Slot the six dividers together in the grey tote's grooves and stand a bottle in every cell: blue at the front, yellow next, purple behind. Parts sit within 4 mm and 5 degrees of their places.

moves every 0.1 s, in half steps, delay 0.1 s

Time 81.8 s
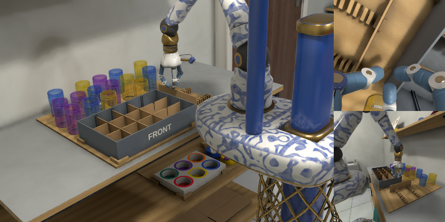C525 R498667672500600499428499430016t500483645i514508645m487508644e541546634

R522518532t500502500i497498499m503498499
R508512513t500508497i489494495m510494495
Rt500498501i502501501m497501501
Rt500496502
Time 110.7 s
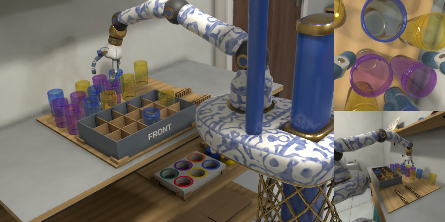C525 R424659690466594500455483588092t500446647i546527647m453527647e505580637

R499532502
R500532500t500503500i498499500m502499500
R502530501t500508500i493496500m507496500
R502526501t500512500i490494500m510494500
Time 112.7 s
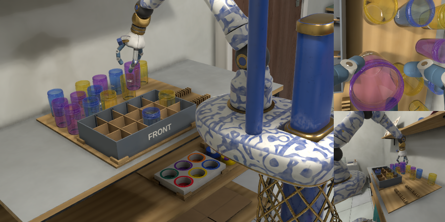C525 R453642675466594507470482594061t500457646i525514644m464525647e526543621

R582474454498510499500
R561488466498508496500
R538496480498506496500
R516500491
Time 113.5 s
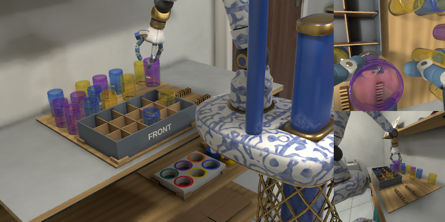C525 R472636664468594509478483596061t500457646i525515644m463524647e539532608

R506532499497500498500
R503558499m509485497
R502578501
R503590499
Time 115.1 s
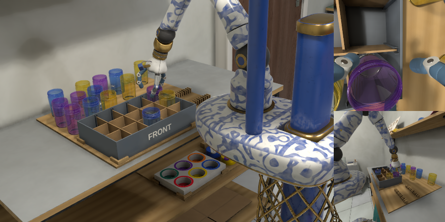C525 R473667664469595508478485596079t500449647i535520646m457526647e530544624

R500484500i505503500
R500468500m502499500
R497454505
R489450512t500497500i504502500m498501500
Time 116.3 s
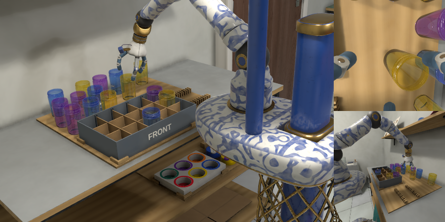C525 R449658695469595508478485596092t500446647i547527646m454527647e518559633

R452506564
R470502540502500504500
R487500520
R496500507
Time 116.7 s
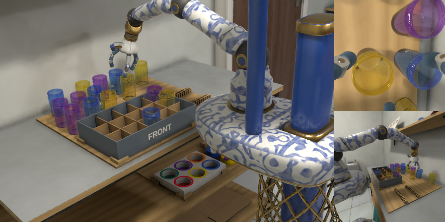C525 R441659707468594508478484596092t500446647i547527646m454527647e511577641

hold
hold
R499510497
R499520497
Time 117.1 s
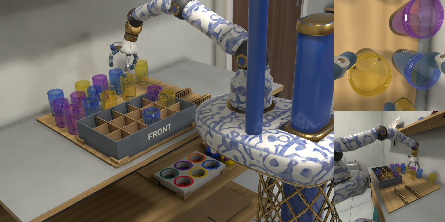C525 R440659707467594509479484596092t500446647i547527646m454527647e511578641

R498530499
R500534500t500503500i497498500m502499500
R500530500t500509500i493496500m506496500
R501524498t500512500i489494500m510494500
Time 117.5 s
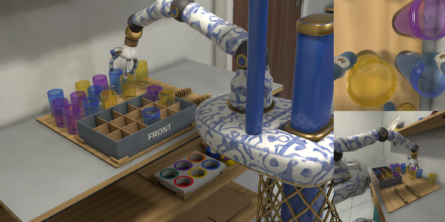C525 R440665707467594509478484596089t500447647i545526646m454527647e511580642

R501514498t500512500i490494500m510494500
R500504500t500500499i499499500m501499500
Rt500502500i498499500m503496499
Rt500505499i495497499m508493498
R500498500t500508499i492495498m510492498
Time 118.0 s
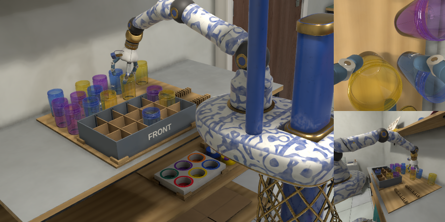C525 R440668706467594508479484596074t500454646i537522646m460524647e510581643

R501488496t500511498i490494498m512491498
R503472485t500512498i492496498
R509454458t500512498i494497499m511489497
R514440430m510488497
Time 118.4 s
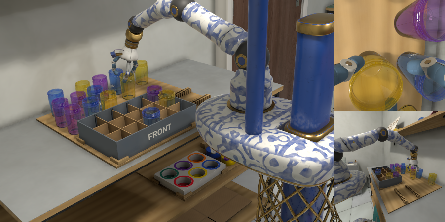C525 R441665705467594509479484596063t500457646i528516644m464525647e511578641

R518430413
R519426407m509486497
R520426402
R521428401
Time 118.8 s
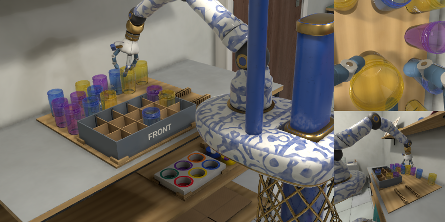C525 R444651688467594509479483596061t500457646i525515644m464525646e516557629

R522438396
R522448392
R523464387499500497500
R523480383
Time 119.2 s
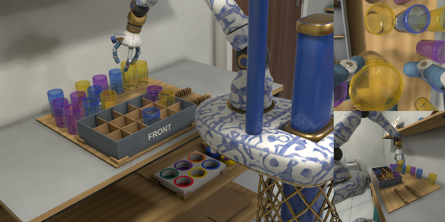C525 R449638666467594509479483596061t500457646i524514644m464524646e524541613

R524492381m508486497
R524496381
R524498386
R520500398
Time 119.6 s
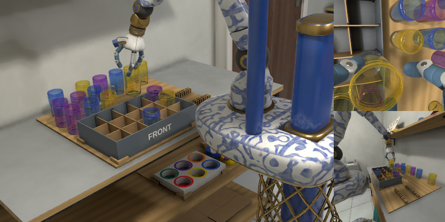C525 R454635641467594510479482596061t500457646i524514644m463524646e533532599

R514500425
R510498453
R505500479
R502500494
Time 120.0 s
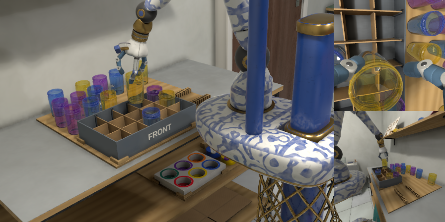C525 R458635624468594510479483596061t500457646i524514644m462523646e539529591

hold
hold
R501514498498500499500
R502532497
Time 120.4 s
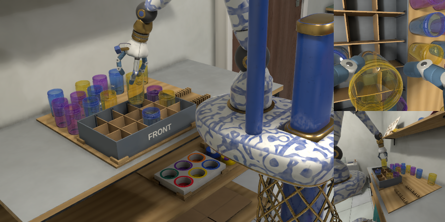C525 R458635623468594509478483596061t500457646i524514644m462523646e539529591

R501558498498500499500
R501578498
R500590500
R500590500
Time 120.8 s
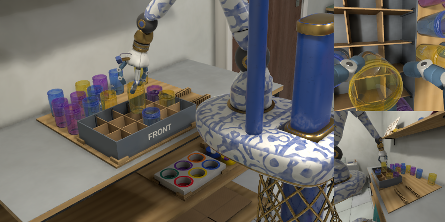C525 R458647623469595508478484596061t500457646i524514644m462523646e532532594

R500574500m509486497
R503554499t500508499m508492499
R503536499t500503500m502496500
R500524500t500499500m500501500
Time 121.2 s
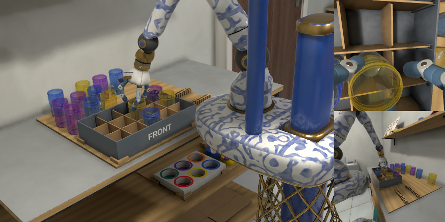C525 R458663623469595508478484596061t500457646i524514644m462523647e522538600

Rt500499500i501501500m499500500
Rt500498500i502501500m499501500
Rt500498500i503502500m498500500
Rt500494500i508504501m495502500
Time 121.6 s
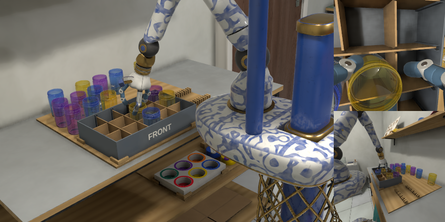C525 R458666622469595508478484596065t500455647i525515644m461525647e520539601

Rt500493500i514508502m494502500
Rt500496500i513507502m496501500
R502496501t500501500i510506502m499499500
R502482501m502498500
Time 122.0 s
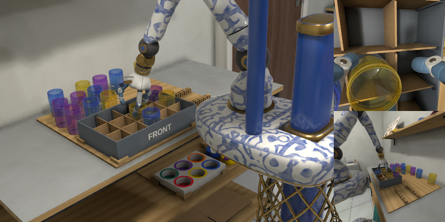C525 R458667623469595508478484596081t500449647i537521646m456527647e520539601

R500464500
R499448504502502501500
R500444517502506504500t500497500i504502500m498501500
R500462553503510507500t500495500i506503500m496502500
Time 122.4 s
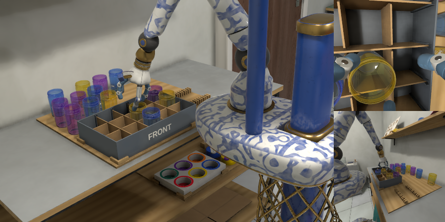C525 R458660623468594509479484596082t500451647i541524647m457525647e524536598

R500486589503510507500
R498498614502510508500
R498500624503512509500
R499500630505514511500
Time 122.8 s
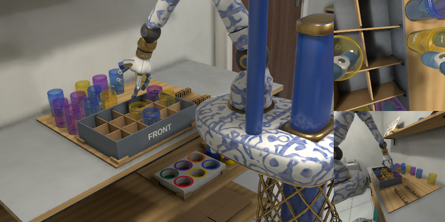C525 R458655640464593513487482597091t500446647i547527647m454527647e527536605

R499500630505514511500
R498500631506514509500
R499500630506514509500
R499502630506512509500
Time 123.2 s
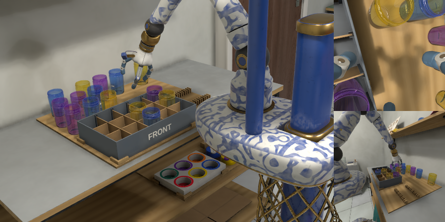C525 R457655668460589519498478598092t500446647i547527647m454527647e528542619

R499502630507512512500
R499502630508514510500
R497504630508514510500
R495504629508514510500
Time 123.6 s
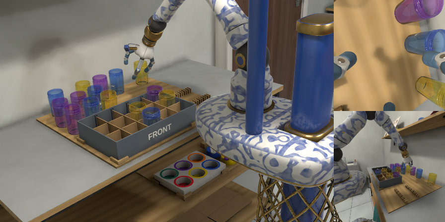C525 R457655696456586527509475596092t500446647i547527647m454527647e528551633

R498506631506514509500
R498504629508514510500
R496504628509514508500
R497504623509512508500
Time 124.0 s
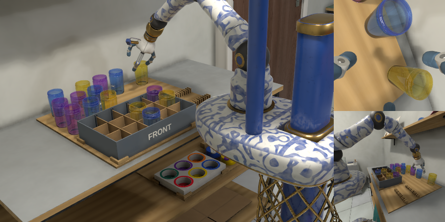C525 R456656725454582534520472594092t500446647i547527647m454527647e527566645

R496506613509512508500
R496504584507510507500
R496502553
R496500524503502502500
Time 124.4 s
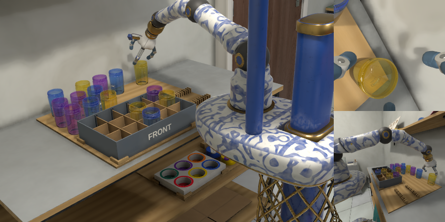C525 R456657749453578542529469591092t500446647i547527647m454527647e524587654

R497500508
hold
hold
hold
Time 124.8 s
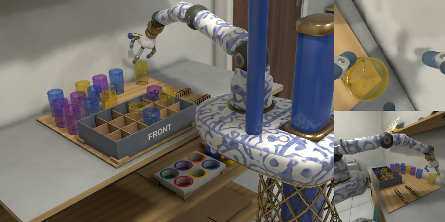C525 R455657752453577543530469590092t500446647i547527647m454527647e524592655

R496508502
R496520507
R496530507
R498534503t500503500i498499500m502499500
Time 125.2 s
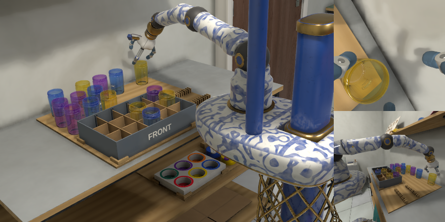C525 R455659752453577543530468590092t500446647i547527647m454527647e524595656

R500532500t500509500i493496500m507496500
R500526500t500512500i490494500m510494500
R500514500t500512500i490494500m510494500
Rt500500499i499500500m501500500
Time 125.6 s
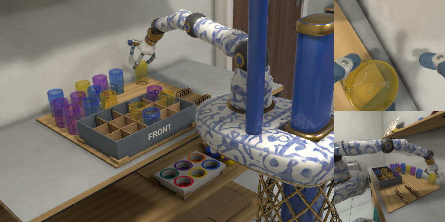C525 R455666753453577543530468590079t500453647i542524647m459524647e523600657

Rt500502499i498499499m504496499
Rt500505499i494497498m508492498
R501498498t500508499i491495498m510491498
R502488494500498500500
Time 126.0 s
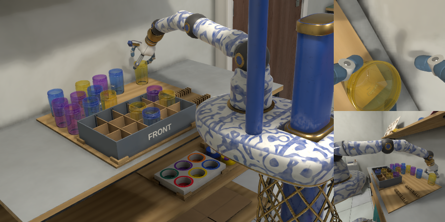C525 R455667753453577543531468590073t500455646i537521646m461524647e523600657

R504474483500494500500t500512499i493496499m512490498
R509460455500486500500i495497499m511489497
R513450424500476500500t500512498
R517442400500468500500m510487497
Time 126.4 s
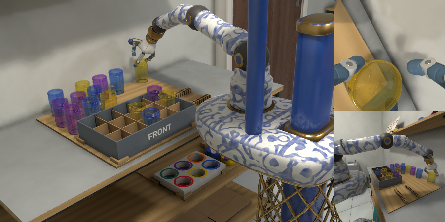C525 R455662748450577541526468591063t500457647i528516645m464525646e526589656

R517438389498464499500
R517438386498462499500m509486497
R517438386497460501500
R518438387497462501500
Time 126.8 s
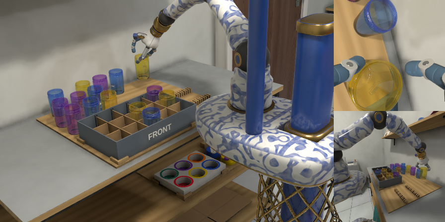C525 R458649725442576528503467594062t500457647i526515644m464525646e539564650

R519438390498462499500
R517444400498464499500
R514452411497468501500
R510468427497476501500t500512498i498499500m510484497
